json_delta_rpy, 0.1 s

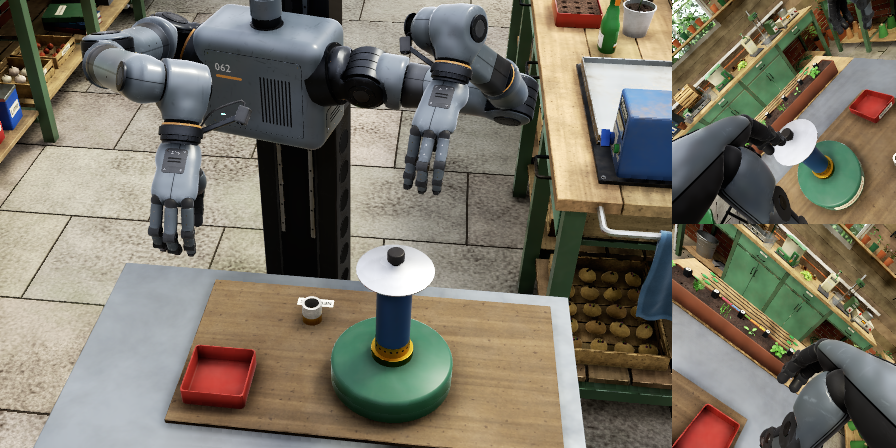R 653 138 339, 1 0 -100, 98 22 1, 54, tips 17 12 124, 27 82 125, 6 82 125, -16 82 121. L 399 436 372, 0 0 -100, -100 0 0, 96, tips 17 13 122, 29 -106 123, 6 -107 125, -18 -107 121. Base. Camera 1536 713 1143, -74 -28 -61, -35 94 -1

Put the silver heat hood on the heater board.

{"base": {"forward": 3.6, "left": 0.1, "turn_left": 3.0}}
